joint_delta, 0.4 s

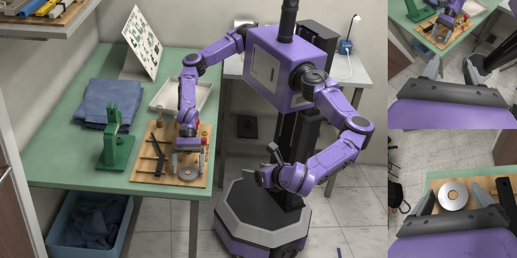R joints 74 0 89 65 68 38 -12, 566 223 33, 29 71 -64, 92 -38 0, 88. L joints 75 83 110 66 100 127 -141, 462 481 205, 8 -85 -52, -100 -7 -5, 57. Torso joints 686. Base. Camera 1045 1252 1027, -35 -74 -58, -91 42 3

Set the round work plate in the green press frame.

R498498499497499497500500 B500500500
